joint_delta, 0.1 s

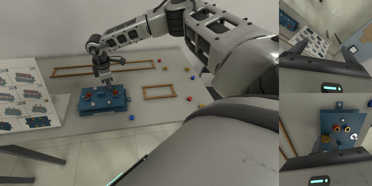R joints 91 28 -112 81 -86 69 157, 503 -148 902, 0 0 -100, -96 26 0, 25. L joints -21 141 39 64 132 -113 10, 411 369 1352, 0 0 -100, 0 100 0, 110. Torso joints 464. Base. Head -36 52. Camera 101 -44 1330, 50 -36 -79, -59 -81 0

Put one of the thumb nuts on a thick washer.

R499501499501499499510475 L500501500500500500501500 B500500500
